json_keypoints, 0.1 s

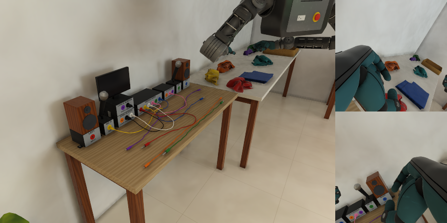R 346 -99 369, 8 89 -44, 99 -2 15, 9, tips 18 30 106, 18 64 108, 7 43 75, -10 40 66. L 347 98 368, 9 -89 -44, -99 -2 -15, 9, tips 17 -30 107, 18 -64 108, 6 -43 74, -10 -40 66. Base. Camera -965 1108 726, 83 -32 -46, -37 -93 -1
{"right": {"points": [335.7, -206.4, 421.6, 331.6, -98.9, 366.4, 359.8, -99.4, 370.8], "thumb": [17.8, 29.8, 106.1], "index": [17.6, 63.8, 107.7], "middle": [6.6, 43.0, 74.5], "ring": [-10.0, 40.2, 66.1]}, "left": {"points": [336.5, 205.3, 420.9, 332.5, 97.9, 365.5, 361.2, 98.5, 370.0], "thumb": [17.3, -29.7, 106.9], "index": [17.6, -64.0, 108.0], "middle": [6.1, -43.4, 74.1], "ring": [-9.9, -40.2, 66.0]}, "base": [0.0, 0.0, 0.000]}

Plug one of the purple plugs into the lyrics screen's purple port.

{"right": {"points": [335.3, -205.6, 421.5, 331.0, -98.2, 366.3, 359.7, -98.7, 370.8], "thumb": [17.9, 29.9, 106.1], "index": [17.0, 64.0, 107.7], "middle": [6.6, 43.1, 74.7], "ring": [-10.1, 40.2, 66.2]}, "left": {"points": [336.2, 206.1, 421.1, 332.1, 98.7, 365.7, 360.9, 99.3, 370.2], "thumb": [18.1, -29.1, 107.4], "index": [16.9, -64.3, 108.3], "middle": [5.7, -43.9, 73.9], "ring": [-9.9, -39.9, 66.1]}, "base": [-21.0, 30.6, -0.058]}
